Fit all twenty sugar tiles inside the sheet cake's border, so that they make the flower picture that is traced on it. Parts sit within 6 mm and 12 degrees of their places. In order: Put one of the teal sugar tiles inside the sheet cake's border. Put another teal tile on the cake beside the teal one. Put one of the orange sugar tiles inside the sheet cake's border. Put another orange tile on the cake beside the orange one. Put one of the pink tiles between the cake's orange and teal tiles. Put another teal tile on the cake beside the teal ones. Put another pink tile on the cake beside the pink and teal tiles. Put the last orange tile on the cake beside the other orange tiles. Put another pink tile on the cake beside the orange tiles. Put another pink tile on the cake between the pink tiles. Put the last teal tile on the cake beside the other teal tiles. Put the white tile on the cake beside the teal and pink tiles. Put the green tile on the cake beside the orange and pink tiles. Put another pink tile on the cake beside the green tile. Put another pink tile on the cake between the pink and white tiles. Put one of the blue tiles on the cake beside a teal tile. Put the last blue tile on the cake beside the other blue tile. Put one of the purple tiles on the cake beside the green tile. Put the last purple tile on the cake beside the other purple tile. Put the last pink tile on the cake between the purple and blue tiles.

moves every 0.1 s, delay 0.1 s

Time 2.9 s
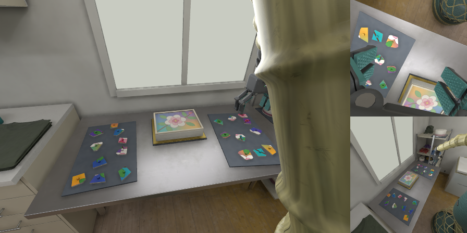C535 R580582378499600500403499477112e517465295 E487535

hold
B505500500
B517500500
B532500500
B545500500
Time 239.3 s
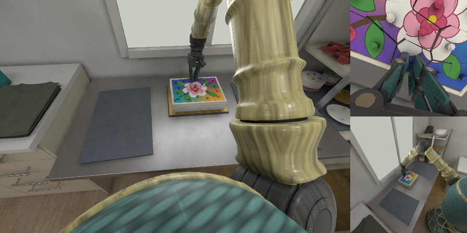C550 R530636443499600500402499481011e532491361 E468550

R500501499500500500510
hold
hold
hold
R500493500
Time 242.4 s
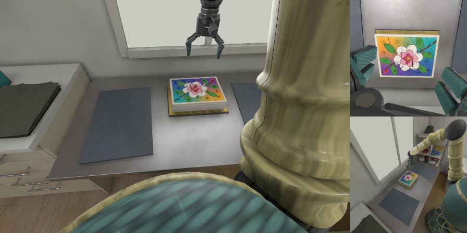C550 R532579403500600500402500520112e523453305 E468550

hold
hold
hold
hold
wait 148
done
